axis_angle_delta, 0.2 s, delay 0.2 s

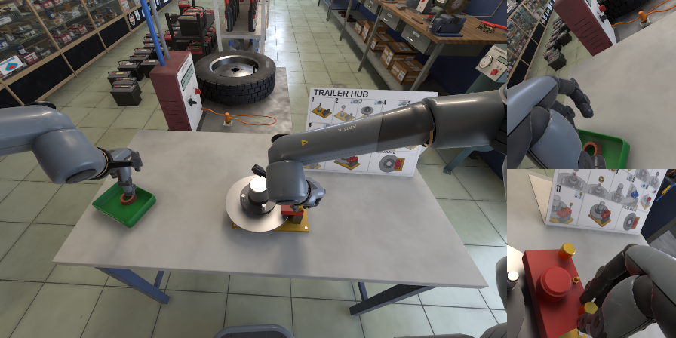R 440 -144 967, 0 2 -100, 58 -81 -2, 10, tips 16 32 124, 25 59 125, 6 59 124, -13 41 58. L 489 304 1037, 1 0 -100, -97 -26 -1, 29, tips 18 -16 108, 27 -78 109, 6 -44 75, -13 -40 66. Head -2 49. Camera 128 -2 1481, 66 -3 -75, -4 -100 0

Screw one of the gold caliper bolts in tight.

right position: 0.1 -0.1 -0.2; rotation: -0.01 0.02 -1.00 51.5; gripper: 0.0; thumb: 0.4 2.5 -1.0; index: -0.1 -1.3 -0.5; middle: 0.0 -1.1 -0.5; ring: 0.0 0.2 -0.1
left position: 0.1 -0.1 0.0; gripper: 2.9; thumb: 0.0 0.1 0.0; index: 0.0 0.0 0.0; middle: 0.0 0.0 0.0; ring: 0.0 0.0 0.0
